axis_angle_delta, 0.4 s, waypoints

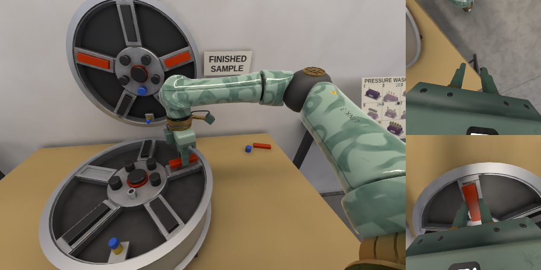R 531 -186 190, -1 0 -100, -99 12 1, 25. L 385 423 269, -1 0 -100, -28 96 0, 35. Base. Head -32 34. Camera 187 -46 527, 71 -44 -56, -52 -85 0

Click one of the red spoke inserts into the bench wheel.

right position: 0.0 -0.1 -0.1; rotation: 0.20 -0.97 -0.10 0.6; gripper: 0.0
left position: 0.0 0.0 0.0
base: 0.0 0.0 0.0
